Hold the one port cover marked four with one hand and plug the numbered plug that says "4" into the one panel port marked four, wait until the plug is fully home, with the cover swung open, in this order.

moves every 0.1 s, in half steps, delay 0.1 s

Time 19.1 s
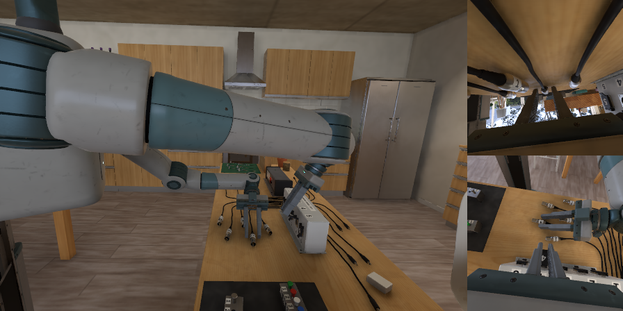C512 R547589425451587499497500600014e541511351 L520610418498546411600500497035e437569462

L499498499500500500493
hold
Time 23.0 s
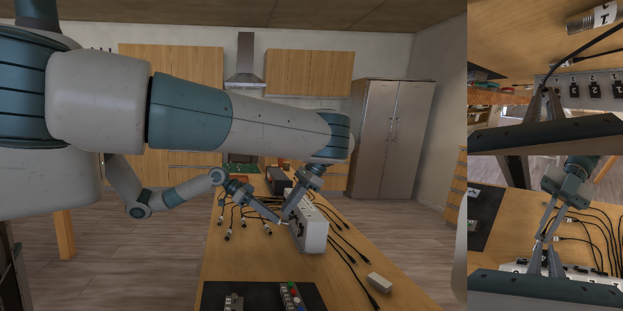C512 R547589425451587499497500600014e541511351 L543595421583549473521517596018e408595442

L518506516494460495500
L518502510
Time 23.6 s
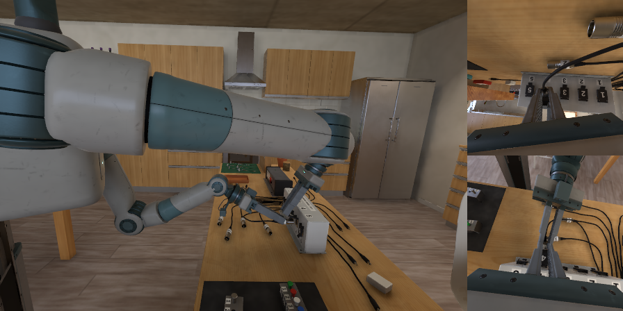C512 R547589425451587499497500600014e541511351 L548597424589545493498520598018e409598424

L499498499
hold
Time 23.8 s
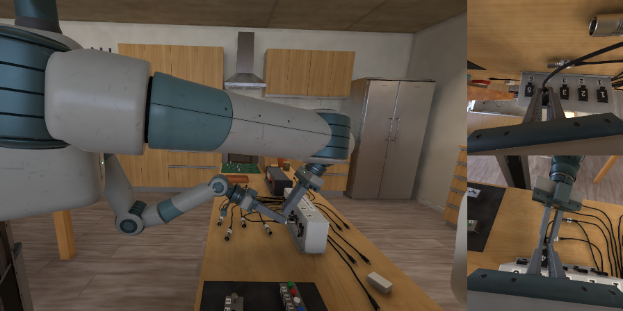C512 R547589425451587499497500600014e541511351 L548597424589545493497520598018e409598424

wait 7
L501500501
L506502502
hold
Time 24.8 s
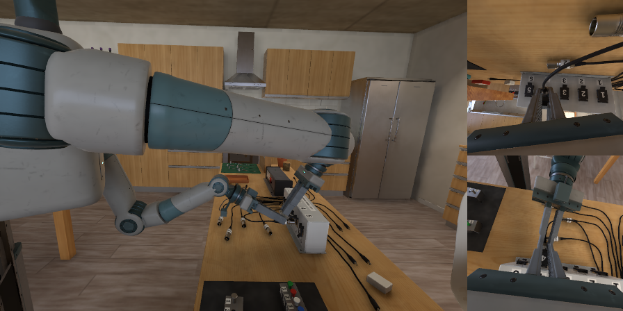C512 R547589425451587499497500600014e541511351 L548597424589545493497520598018e409598424

L507500501
L506498500
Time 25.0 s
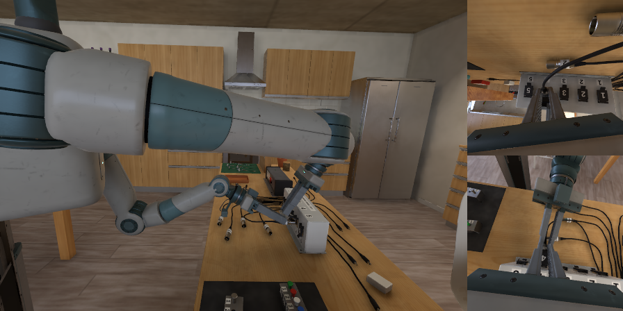C512 R547589425451587499497500600014e541511351 L549597425589545493497520598018e410598424

L507498498
L507496498
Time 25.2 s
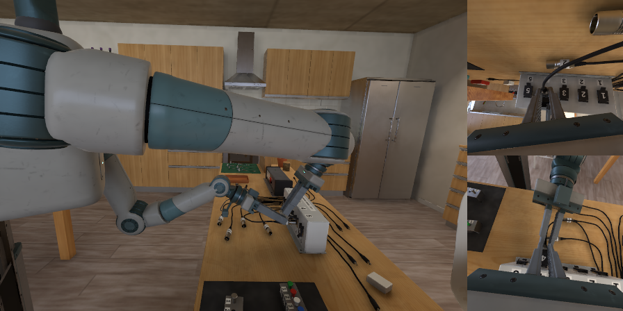C512 R547589425451587499497500600014e541511351 L549597425589545493497520598018e410598424

L508496499
L508496499
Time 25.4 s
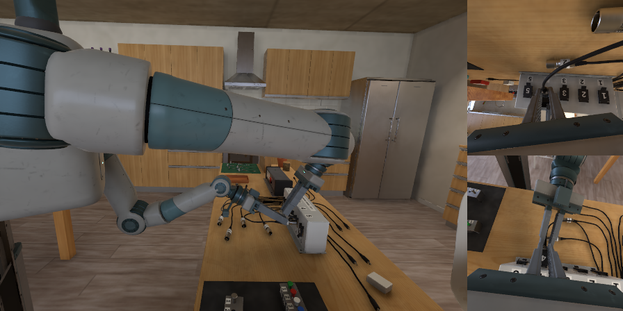C512 R547589425451587499497500600014e541511351 L550597425589545493497520598018e411598424

L508496499
hold
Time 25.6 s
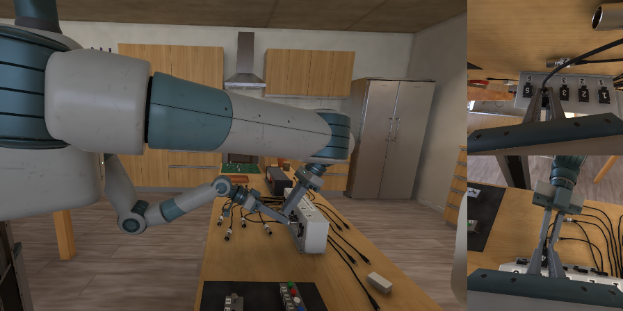C512 R547589425451587499497500600014e541511351 L551597425589545493497520598018e411598424

hold
hold
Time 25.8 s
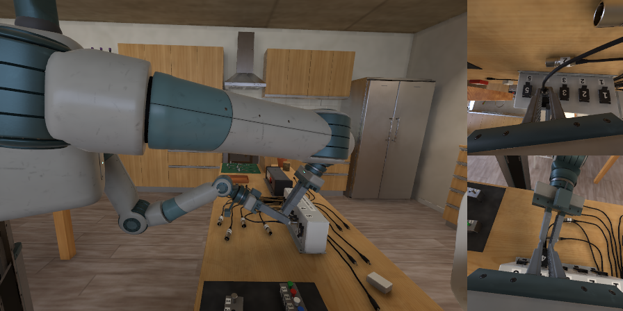C512 R547589425451587499497500600014e541511351 L551597425589545493497520598018e412597424

L507498498
L513498498
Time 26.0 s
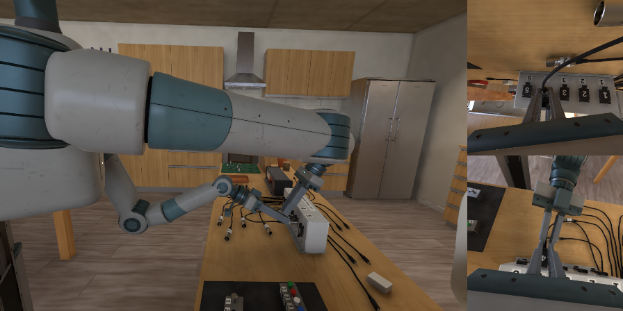C512 R547589425451587499497500600014e541511351 L551597425589545493497520598018e412597424

L517498499
L518498497
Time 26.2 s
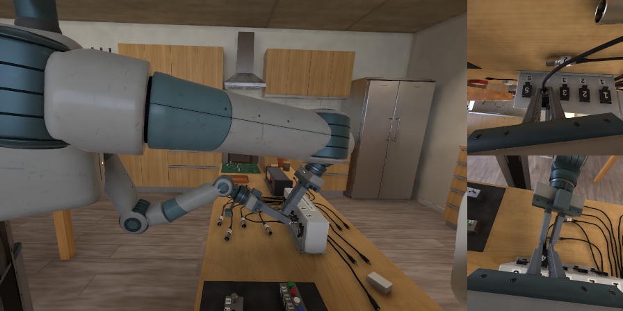C512 R547589425452587499497500600014e541511351 L552597425589545493497520598018e413597425

L517498499
L520498499
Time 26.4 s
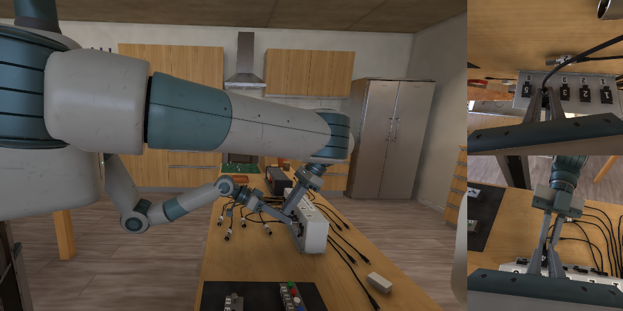C512 R547589425452588499497500600014e541511351 L553597425589545493497520598018e414597425

L523498499
L523498499
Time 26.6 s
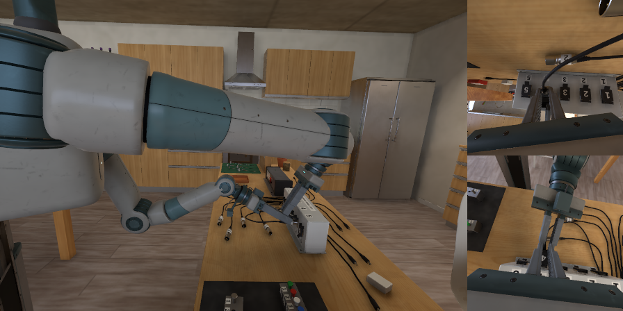C512 R547589425452588499497500600014e541511351 L554597425589546493497520598018e414597425

L518498497
L517496499
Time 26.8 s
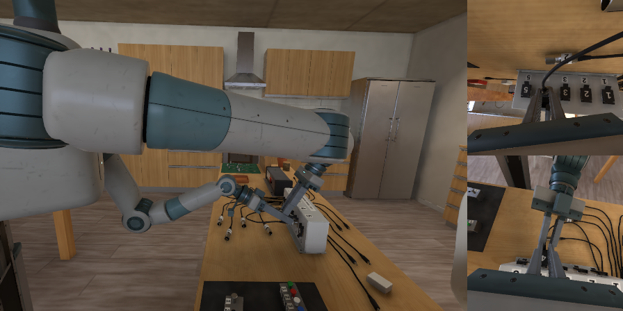C512 R547589425452588499497499600014e541511351 L554597425588546493497520598018e415596425

L510496498
L503496500
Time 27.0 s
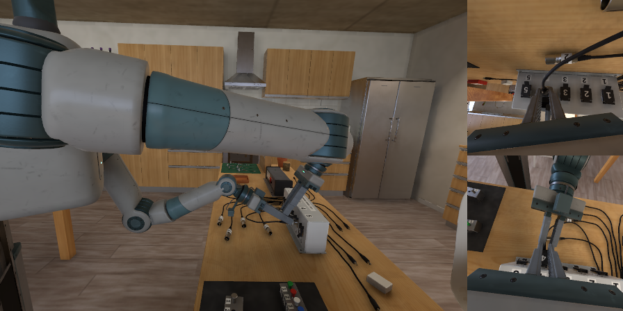C512 R547589425452588499497500600014e541511351 L555597425588546493498520598018e416596425

L499496499
L494496498
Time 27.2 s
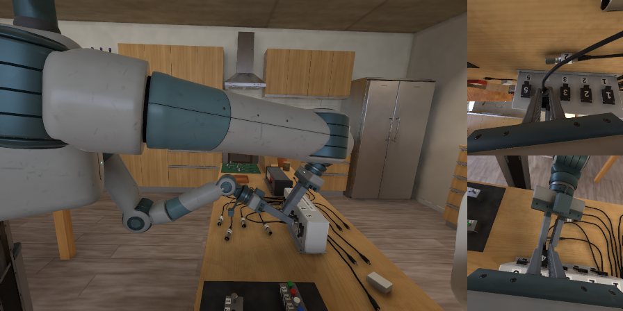C512 R547589425452588499497500600014e541511351 L555597425588546493497520598018e415596425

hold
hold
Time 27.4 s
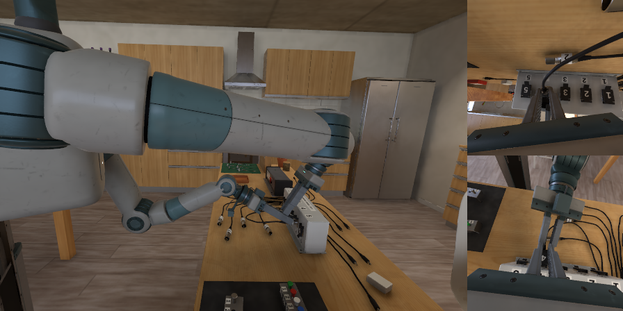C512 R547589425451587499497500600014e541511351 L555597425589546493497520598018e415596425

hold
hold
L496496499500500500514
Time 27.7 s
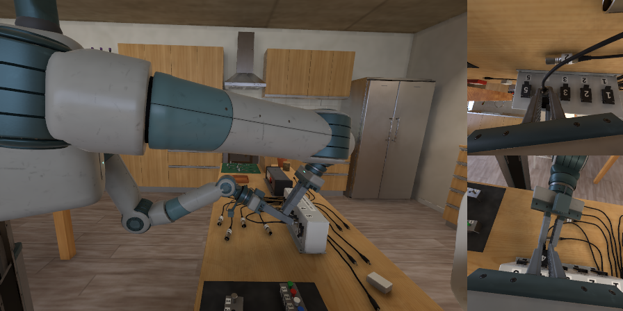C512 R547589425451587499497500600014e541511351 L554597425589545493497520598018e415597424

L496496499500500500508
L496498499
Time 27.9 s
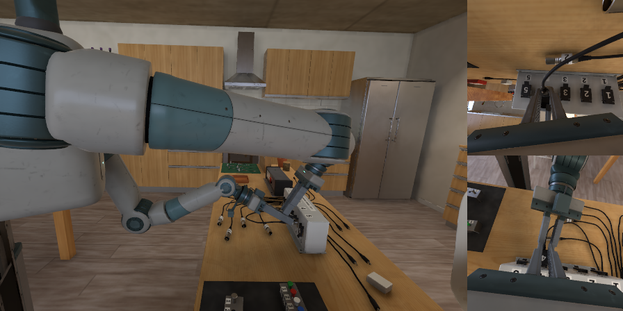C512 R547589425451587499497500600014e541511351 L554597425589545493497520598032e415597424

hold
L491498498
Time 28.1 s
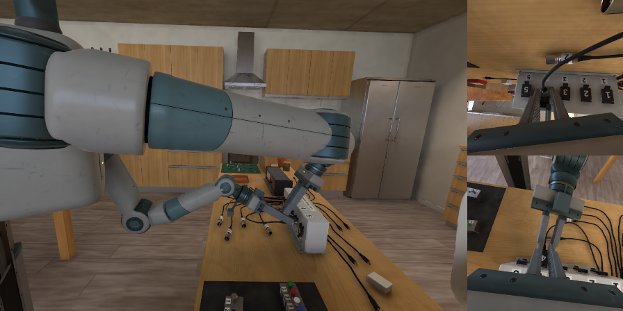C512 R547589425452587499497500600014e541511351 L554597425589545493497520598026e414597424

L477494499
L463486497
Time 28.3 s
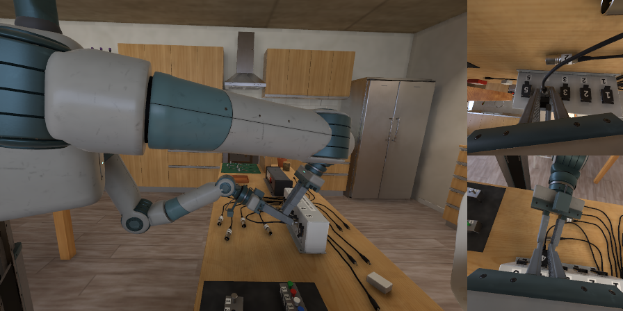C512 R547589425451587499497500600014e541511351 L554597425589546493497520598026e414597424

L453476496
R495502493499500492500 L447466496503502503500
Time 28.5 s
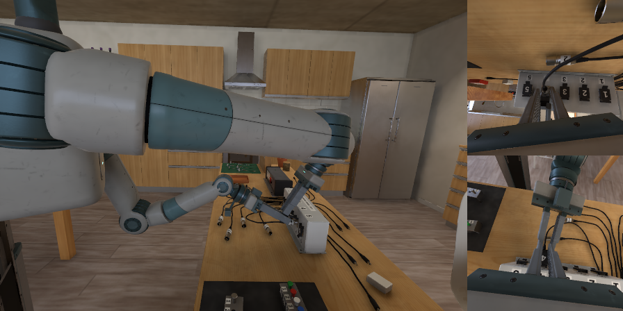C512 R547589425451587499497500600014e541511351 L551596425589545493497520598026e412597424

R493510493499500480500 L443456495506502505500
R493518493499500467500 L440446495511502512500
